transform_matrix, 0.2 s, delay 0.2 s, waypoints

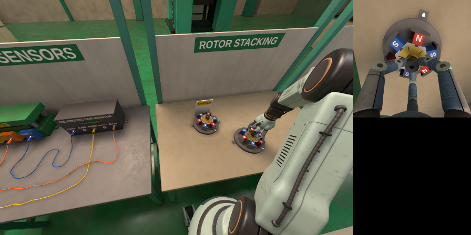R 353 -352 90, 0 0 -100, 97 -26 0, 25, tips 0 -21 146, 18 11 146, -17 12 146. Base. Camera 47 195 700, 64 -12 -76, -18 -98 0
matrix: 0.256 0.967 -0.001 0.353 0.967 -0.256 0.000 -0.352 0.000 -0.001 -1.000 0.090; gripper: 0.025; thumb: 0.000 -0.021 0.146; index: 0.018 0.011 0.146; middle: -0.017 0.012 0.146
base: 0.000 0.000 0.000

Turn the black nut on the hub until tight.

matrix: 0.919 0.393 -0.002 0.352 0.393 -0.920 -0.001 -0.351 -0.002 0.000 -1.000 0.091; gripper: 0.011; thumb: 0.000 -0.011 0.142; index: 0.007 0.004 0.141; middle: -0.005 0.002 0.140
